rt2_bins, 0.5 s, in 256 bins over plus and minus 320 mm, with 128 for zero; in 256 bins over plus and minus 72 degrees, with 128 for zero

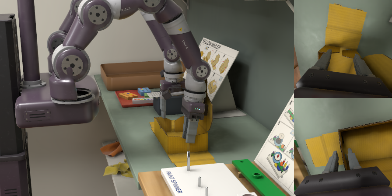R 422 -179 56, -14 0 -99, 2 100 0, 31. L 431 31 75, 1 1 -100, 100 -2 1, 70. Base. Camera -5 -1613 584, 19 95 -26, 98 -21 -2

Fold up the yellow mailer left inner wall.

0 128 129 114 128 128 128 255 128 128 128 128 128 128 66 128 128 128
